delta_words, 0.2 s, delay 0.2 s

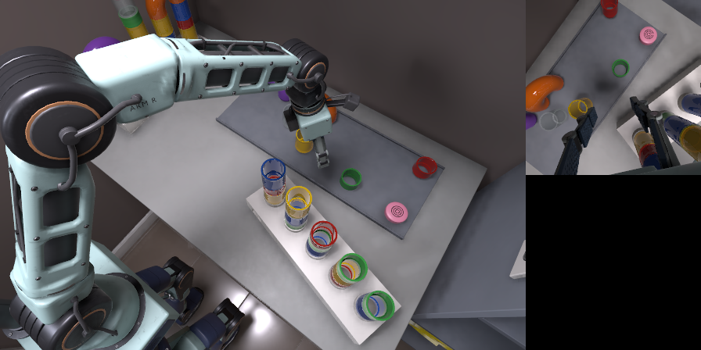R 100 651 381, 20 98 2, 24 -3 -97, 70. Base. Camera 827, -4 90 43, 100 5 0

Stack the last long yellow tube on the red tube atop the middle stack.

R left 14 down 38 away 84 tipnear 1 ccw 8 tipleft 5
